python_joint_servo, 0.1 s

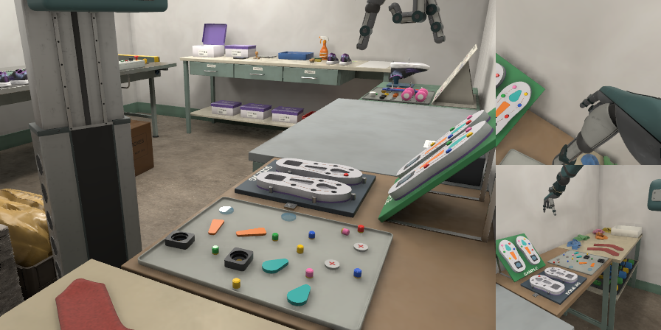R joints -16 63 60 13 0, 800 231 360, 12 3 -99, 95 28 12, 69, tips 15 -10 124, 15 104 124, 7 43 74. Torso joints 926. Camera 1171 -352 388, -74 58 -34, 62 79 0
arm.servo_j([-0.283, 1.092, 1.050, 0.232, -0.001])
arm.gripper.move(0.069)
arm.move_thumb(0.015, -0.010, 0.124)
arm.move_index(0.015, 0.104, 0.124)
arm.move_middle(0.007, 0.043, 0.074)
torso.move(0.926)

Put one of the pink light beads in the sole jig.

arm.servo_j([-0.283, 1.089, 1.050, 0.235, 0.000])
arm.move_middle(0.007, 0.043, 0.073)
torso.move(0.910)
